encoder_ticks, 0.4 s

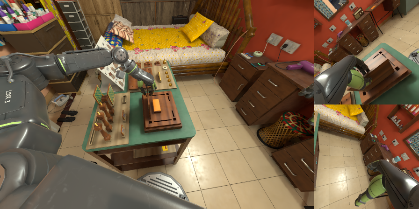R joints 101 73 -66 124 -102 101 -119, 409 -321 1118, 0 0 -100, 96 -26 0, 96, tips 15 -12 123, 21 106 124, 4 106 125, -13 107 122, -28 104 102. L joints 97 58 -102 96 119 -55 -41, 481 205 941, -5 -2 -100, -34 94 0, 13, tips 15 -34 124, 21 -63 125, 3 -62 124, -10 -40 67, -21 -39 60. Torso joints 388. Base. Head 18 50. Camera 96 24 1353, 61 20 -77, 31 -95 0
3202,2873,1298,3454,892,3200,693,96,15,-12,123,21,106,124,4,106,125,-13,107,122,-28,104,102,3155,2703,888,3143,3401,1422,1584,13,15,-34,124,21,-63,125,3,-62,124,-10,-40,67,-21,-39,60,388,0,0,2048,2253,2618

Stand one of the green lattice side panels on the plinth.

3204,2871,1298,3452,893,3203,693,96,15,-12,123,21,106,124,4,106,125,-13,107,122,-28,104,102,3203,2735,915,3122,3429,1342,1569,22,15,-28,124,23,-65,125,6,-65,125,-11,-40,66,-21,-39,60,388,0,0,2048,2253,2617
